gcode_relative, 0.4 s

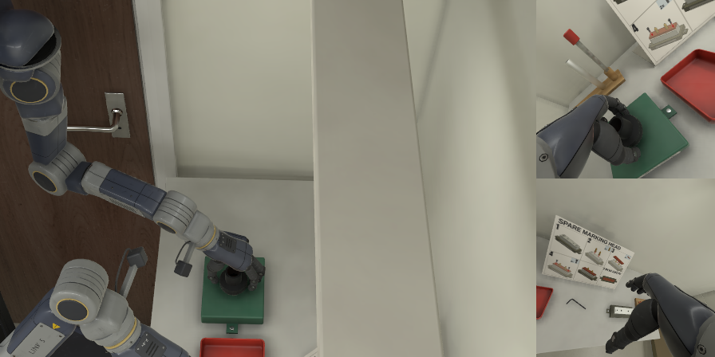R 566 -174 402, 0 0 -100, 100 0 0, 96, tips 15 -12 123, 21 106 124, 4 106 125, -13 107 122, -28 104 102. L 482 214 52, 0 0 -100, -94 -34 0, 62, tips 15 -8 124, 24 -85 126, 6 -85 126, -10 -40 66, -22 -39 60. Base. Camera 918 -650 1664, -24 56 -79, 91 42 2

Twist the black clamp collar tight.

T1 G91 G1 X0.3 Y0.1 Z-0.1
T2 G91 G1 X0.2 Y0.7 Z0.2 A-0.3 B-0.2 C41.4 S61.5
